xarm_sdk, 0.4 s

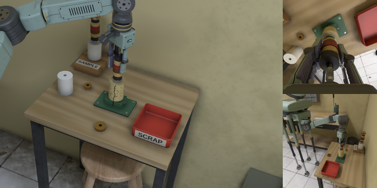R 772 -66 183, 0 0 -100, -19 -98 0, 35. Camera -56 -686 920, 66 41 -64, 59 -80 10
arm.set_servo_cartesian([772.2, -65.7, 182.7, -179.7, -0.1, -10.9])
arm.set_gripper_position(246)

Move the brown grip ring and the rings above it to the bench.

arm.set_servo_cartesian([772.4, -65.7, 218.8, -179.7, -0.1, -10.9])
arm.set_gripper_position(183)
